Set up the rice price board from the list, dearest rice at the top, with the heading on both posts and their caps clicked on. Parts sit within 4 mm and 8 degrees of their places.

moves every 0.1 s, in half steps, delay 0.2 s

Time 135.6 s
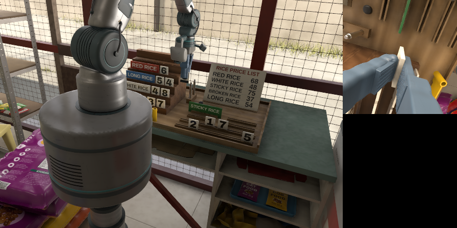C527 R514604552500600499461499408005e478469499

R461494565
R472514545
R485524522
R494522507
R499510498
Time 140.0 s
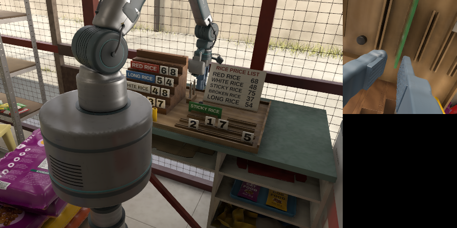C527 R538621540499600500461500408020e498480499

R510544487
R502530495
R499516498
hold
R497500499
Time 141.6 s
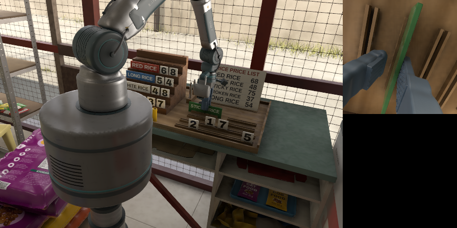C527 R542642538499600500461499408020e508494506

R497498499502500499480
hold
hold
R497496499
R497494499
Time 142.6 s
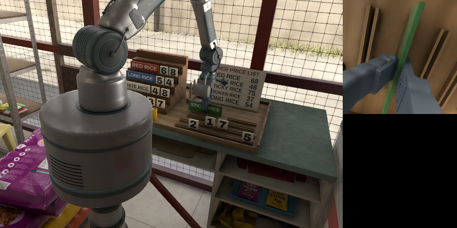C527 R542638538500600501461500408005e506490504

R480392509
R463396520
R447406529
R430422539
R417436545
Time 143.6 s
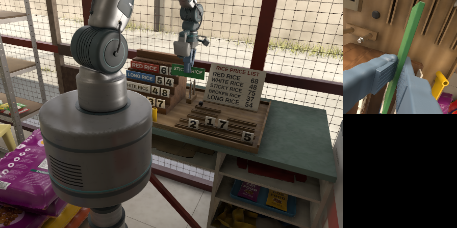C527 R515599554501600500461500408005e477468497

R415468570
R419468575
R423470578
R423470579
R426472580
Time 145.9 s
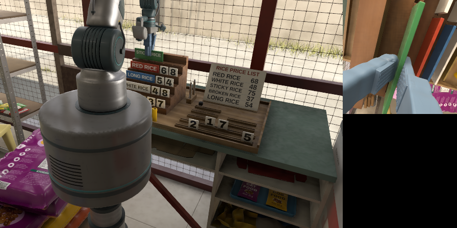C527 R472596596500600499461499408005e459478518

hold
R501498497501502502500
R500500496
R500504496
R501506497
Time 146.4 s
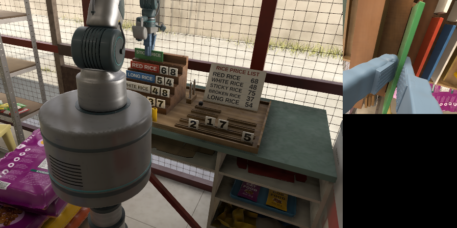C527 R472596596499600499460499408005e459478518

R499508498
R501508497
R500508496
R501508497
R501508497
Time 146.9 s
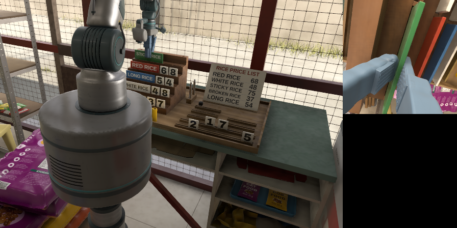C527 R472599596499600499460499408005e459479519

R501508497
hold
hold
hold
R498498496500500500510
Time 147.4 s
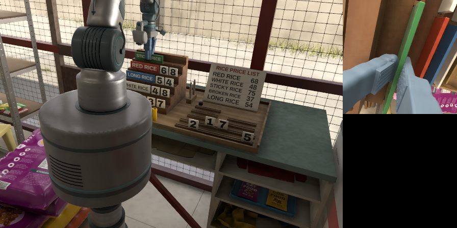C527 R472601596499600499460499408005e459480519

R498498496500500500508
hold
hold
R501490497
R500478496
R503458492
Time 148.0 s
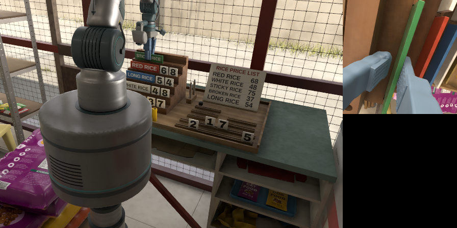C527 R472601595499600499460499408014e459479519

R508440488
R524446470500500500506
R548474444
R567506423
R573522418
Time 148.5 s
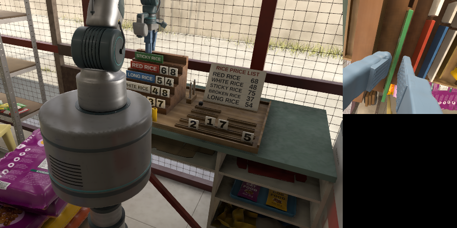C527 R475590591500600499460499408020e461473511

R573528418
R571528419
R569528418
R569528418
R570528419501500497500
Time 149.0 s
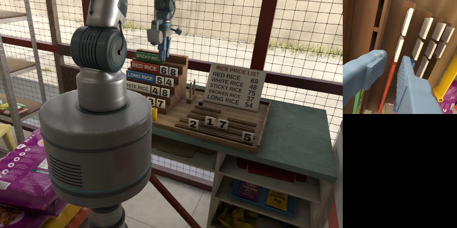C527 R494597571499600500461499408020e469469503

R570528419
R569530418
R570530419
R570530419
R570528419
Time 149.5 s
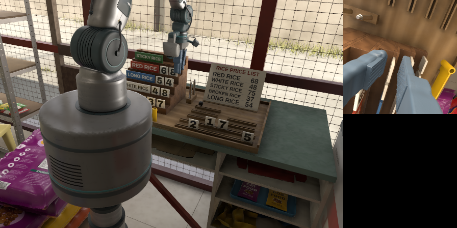C527 R513605550499600501461500408020e480468496

R570528419
R568528420
R568530420
R568528420
R570528419
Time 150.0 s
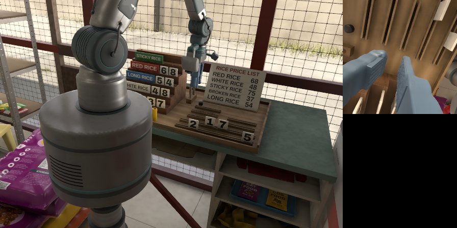C527 R531613529499600501461500408020e493471490

R570528419
R567530423
R562532427
R552536440
R539542455
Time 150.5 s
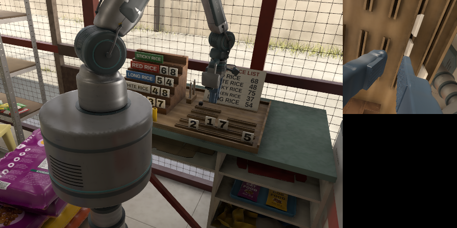C527 R550621508499600501461500408020e507477482

R523540473
R508530488
R499516498
R498506501
hold
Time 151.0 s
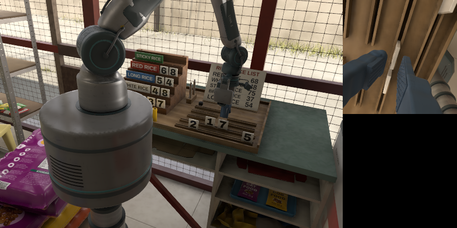C527 R557631500499600500461500408020e515484480

hold
hold
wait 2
R494496501
hold
hold
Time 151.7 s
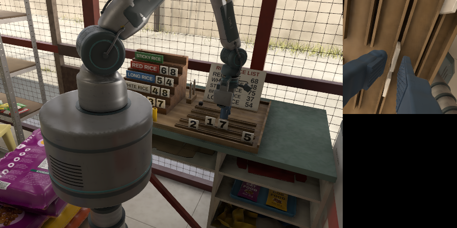C527 R557632500500600500460500408020e515484480

R497498499
hold
R497500499
R498508501
R498520501
R499536503
R500542504
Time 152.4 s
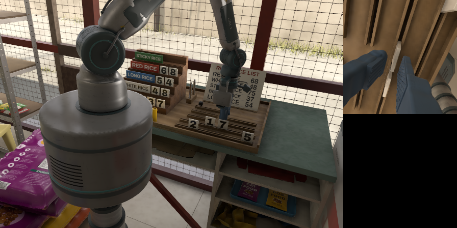C527 R557634501500600500461500408020e516485481

R500536504
R501522502
R497510499
hold
hold
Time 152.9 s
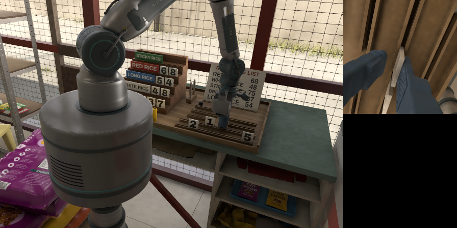C527 R557642502500600500461500408020e520491484

R497496499500500500480
hold
hold
hold
hold
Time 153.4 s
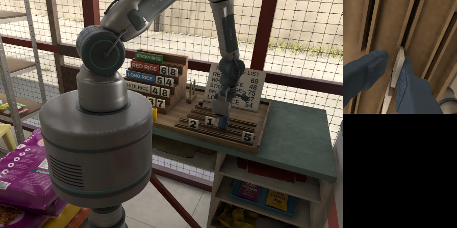C527 R557642502500600500461500408005e520491484

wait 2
R497486499
R498470501
R496448502
R492432508
R481418521
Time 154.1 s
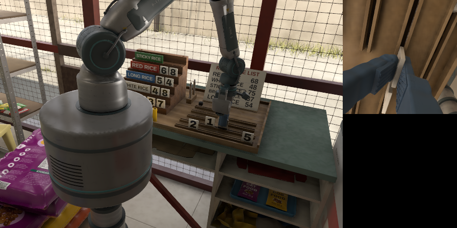C527 R557639502500600500461500408005e518487482

R471412539
R459420555
R450432566
R443446575
R440454578
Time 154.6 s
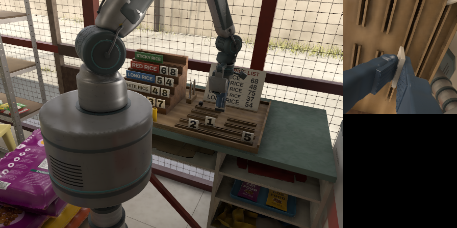C527 R551618511500600500460500408005e502474484

R439460579
R439460581
R439462581
R439462581
R439462581
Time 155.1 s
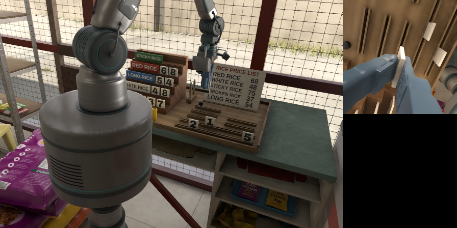C527 R535607532500600499460500408005e489469490

R439460581
R439460581
R439462581
R439462581
R439462579
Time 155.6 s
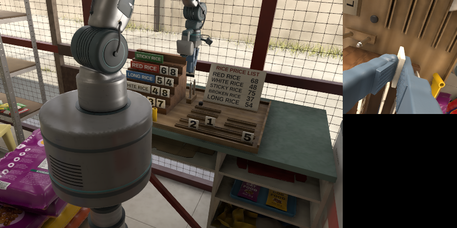C527 R520598553500600499460500408005e479468497

R441462579
R441466580
R442476578
R446490572
R460516553501498502500
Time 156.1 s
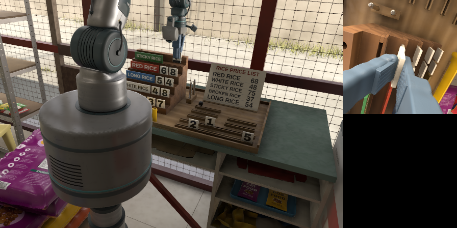C527 R504589575500600499460500408005e471470504

R477534532
R490536511
R496524502
R498510496
hold
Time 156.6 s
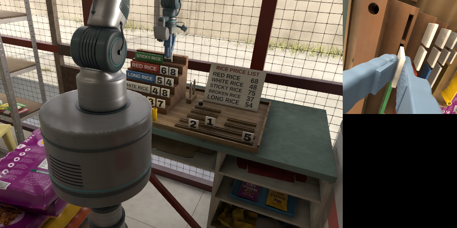C527 R497595585499600499461499408005e470475512

R501498497
R501498497
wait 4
R501498497
hold
hold
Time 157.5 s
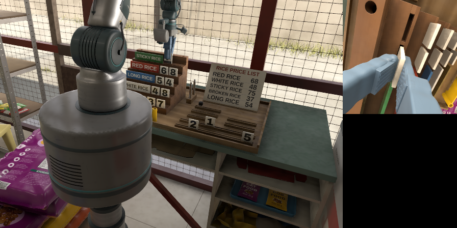C527 R497596585499600500461499408005e470475512

hold
R498500496
R498502496
R499504498
R499506498
R499508498
R499508498
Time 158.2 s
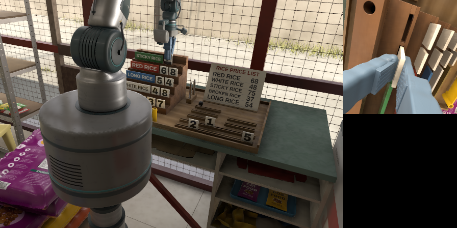C527 R497597585499600500461499408005e471476512

R499506498
R499506498
R499506498
R499508498
hold
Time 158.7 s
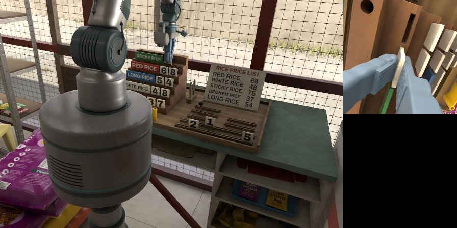C527 R497599585499600500461499408005e471477513

hold
hold
R500500496500500500510
R500498496500500500508
hold
R499498498
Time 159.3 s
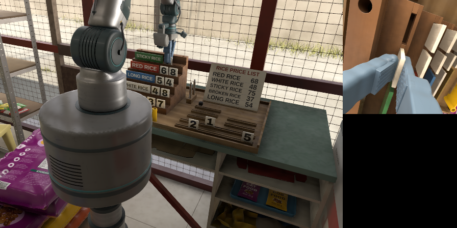C527 R497600585499600500461500408006e471477514

R499496498
R498486496
R500470496
R501450493
R508438483500500500506
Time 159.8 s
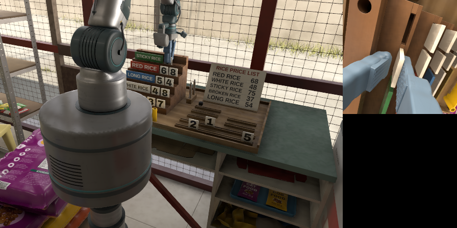C527 R497599584499600499461499408014e471476512

R529458457
R551486430
R562512415500502500500
R563522412
R560528413
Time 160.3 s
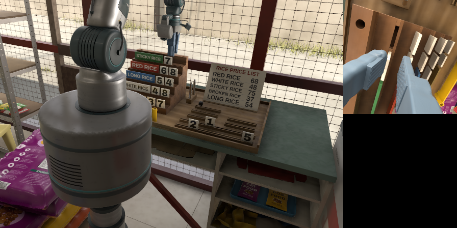C527 R504590574499600500461499408020e473470503

R559526415
R559526415
R561526415
R561528415
R560526417
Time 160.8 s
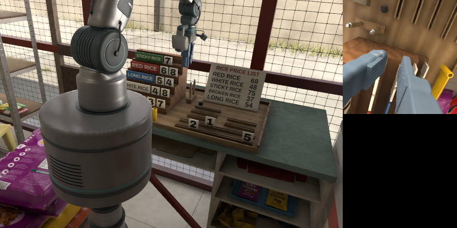C527 R521598552499600500461500408020e481468495

R559526415
R559526415
R559526415
R560526417
R559528415
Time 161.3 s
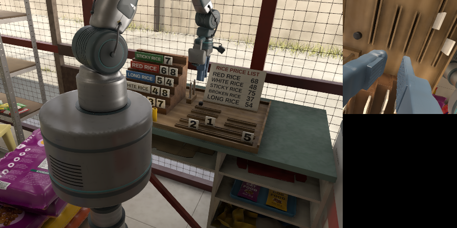C527 R537606530499600500461500408020e492470487

R559528415
R559526415
R559526415
R560524417
R560526417
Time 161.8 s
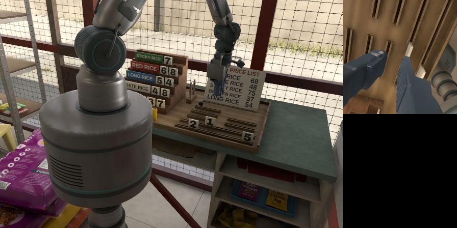C527 R554613509499600500461500408020e504474479

R560526417498500496500
R557526416
R555528421
R551532428
R538538447
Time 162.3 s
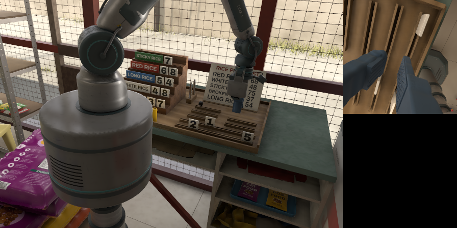C527 R570621487499600500461500408020e516481469

R524540465
R512534482
R501524493
R497510499
hold
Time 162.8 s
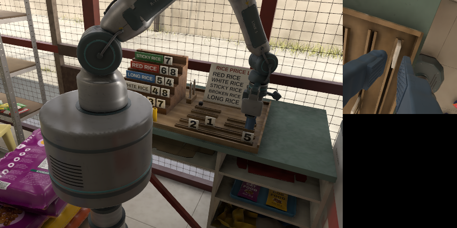C527 R578631476500600500461500408020e524488465

hold
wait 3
R496498502
hold
hold
hold
